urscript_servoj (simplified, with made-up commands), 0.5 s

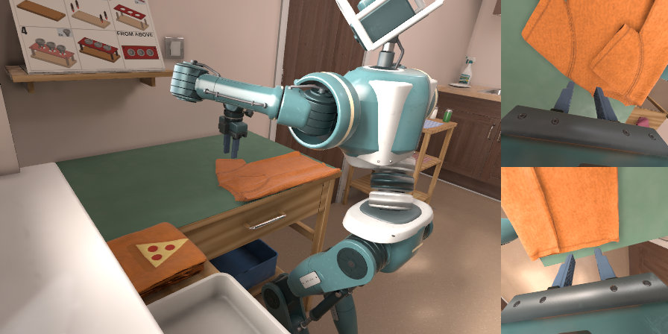R joints 102 56 -112 122 87 -75 -23, 391 -222 97, 5 0 -100, 100 -3 5, 38. L joints 101 43 -110 109 91 -75 -27, 441 176 103, 5 1 -100, -100 4 -5, 38. Torso joints 349. Base. Camera -424 836 516, 69 -61 -39, -64 -77 7
right: servoj([1.7798, 0.9823, -1.9548, 2.1222, 1.5129, -1.3073, -0.4074])
right: rq_move(168)
left: servoj([1.7659, 0.7519, -1.9190, 1.9091, 1.5820, -1.3128, -0.4689])
left: rq_move(167)
set_torso([0.349])
set_base([0.000, 0.000, 0.0000])

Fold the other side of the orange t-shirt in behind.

right: servoj([1.7431, 0.8924, -1.9596, 1.9302, 1.5590, -1.2780, -0.5169])
left: servoj([1.6938, 0.5446, -1.8740, 1.5540, 1.6516, -1.3306, -0.6281])
